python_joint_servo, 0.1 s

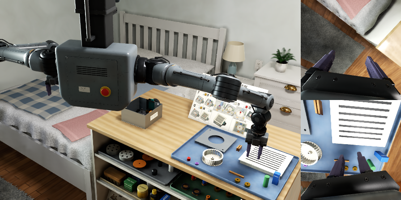R joints 80 122 -108 90 -63 6 -111, 75 -724 102, 1 0 -100, -18 -98 -1, 40. L joints 101 83 -107 128 -84 -3 -46, 331 401 182, 1 0 -100, 0 -100 0, 94. Torso joints 493. Base. Camera -1273 -488 1004, 88 18 -44, 20 -98 2
right.servo_j([1.402, 2.132, -1.890, 1.567, -1.105, 0.099, -1.944])
right.gripper.move(0.040)
left.servo_j([1.761, 1.454, -1.873, 2.232, -1.461, -0.058, -0.802])
left.gripper.move(0.094)
torso.move(0.493)
base.move(0.000, 0.000, 0.000)

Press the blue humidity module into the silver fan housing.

right.servo_j([1.410, 2.094, -1.921, 1.368, -1.099, 0.169, -1.971])
left.servo_j([1.765, 1.454, -1.869, 2.234, -1.469, -0.052, -0.800])
torso.move(0.490)
